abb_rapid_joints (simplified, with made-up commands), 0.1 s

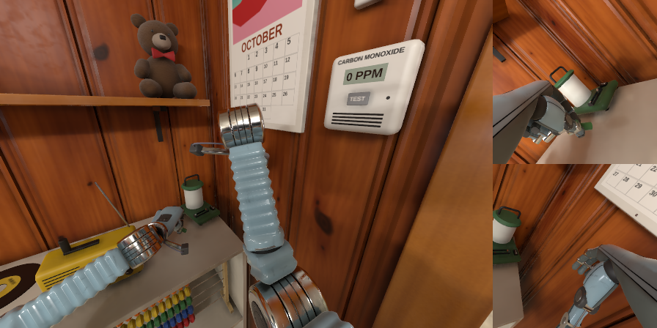R joints 78 -19 1 93 -27 -115 16, 571 84 278, 0 0 -100, 100 0 0, 108, tips 16 23 126, 25 155 127, 7 155 127, -11 156 122, -28 156 103. L joints 20 59 -14 117 10 -63 54, 595 341 70, 29 14 -95, -93 -19 -31, 0, tips 17 -77 127, 17 -101 127, 7 -72 69, -10 -65 58, -22 -62 50. Torso joints 391. Camera 138 16 492, 93 15 -32, 16 -99 0
T_ROB_R: MoveAbsJ [77.6,-19.4,1.2,93.0,-26.5,-115.0,15.5], v10, fine, tool0;
T_ROB_R: g_MoveTo 108.0;
T_ROB_R: Set_thumb [16.1,22.8,126.3];
T_ROB_R: Set_index [24.9,155.3,127.3];
T_ROB_R: Set_middle [6.5,155.1,127.3];
T_ROB_R: Set_ring [-11.4,155.8,122.5];
T_ROB_R: Set_little [-28.0,155.9,103.0];
T_ROB_L: MoveAbsJ [19.7,58.5,-14.1,116.5,9.7,-63.1,53.9], v10, fine, tool0;
T_ROB_L: g_MoveTo 0.0;
T_ROB_L: Set_thumb [17.5,-77.1,126.6];
T_ROB_L: Set_index [16.9,-101.3,127.2];
T_ROB_L: Set_middle [6.8,-71.7,68.9];
T_ROB_L: Set_ring [-10.0,-65.0,57.6];
T_ROB_L: Set_little [-22.1,-62.4,50.5];
Set_torso [391.0];

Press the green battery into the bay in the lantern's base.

T_ROB_R: MoveAbsJ [77.6,-19.4,1.2,93.1,-26.6,-115.1,15.5], v10, fine, tool0;
T_ROB_L: MoveAbsJ [20.2,54.0,-12.0,114.7,7.6,-63.9,58.7], v200, fine, tool0;
T_ROB_L: g_MoveTo 0.3;
T_ROB_L: Set_thumb [17.5,-86.0,123.6];
T_ROB_L: Set_index [18.1,-92.7,125.2];
T_ROB_L: Set_middle [7.1,-70.5,67.2];
T_ROB_L: Set_ring [-10.3,-65.4,57.6];
T_ROB_L: Set_little [-21.1,-62.0,50.9];
